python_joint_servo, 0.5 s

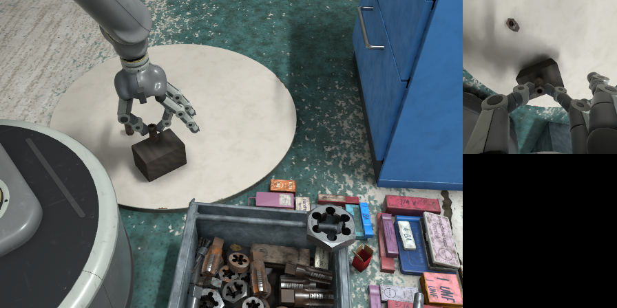R joints -30 24 -13 125 -5 34 33, 483 123 141, 5 -4 -100, 89 -45 7, 14, tips 0 -21 176, 30 98 175, 0 17 178, -30 98 175. Torso joints 7. Camera 102 -667 929, 43 55 -72, 78 -62 0
arm.servo_j([-0.530, 0.419, -0.234, 2.182, -0.079, 0.597, 0.573])
arm.gripper.move(0.014)
arm.move_thumb(0.000, -0.021, 0.176)
arm.move_index(0.030, 0.098, 0.175)
arm.move_middle(0.000, 0.017, 0.178)
arm.move_ring(-0.030, 0.098, 0.175)
torso.move(0.007)

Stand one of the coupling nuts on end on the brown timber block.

arm.servo_j([-0.524, 0.441, -0.227, 2.183, -0.064, 0.568, 0.576])
arm.gripper.move(0.000)
arm.move_thumb(0.000, -0.015, 0.174)
arm.move_index(0.030, 0.098, 0.176)
arm.move_middle(0.000, 0.007, 0.175)
arm.move_ring(-0.030, 0.098, 0.176)
